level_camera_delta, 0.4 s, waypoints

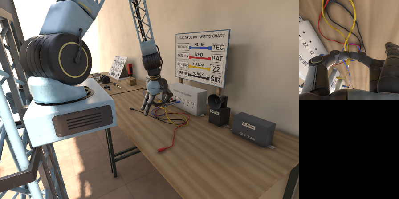R 52 363 915, 18 95 24, -94 24 -26, 0, tips 0 -13 158, 30 108 169, 0 8 160, -30 111 168. Camera 451, -2 34 94, 100 5 0

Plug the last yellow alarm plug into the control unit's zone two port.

R529505506509546517500t500512493i500497502m500482488r500502498
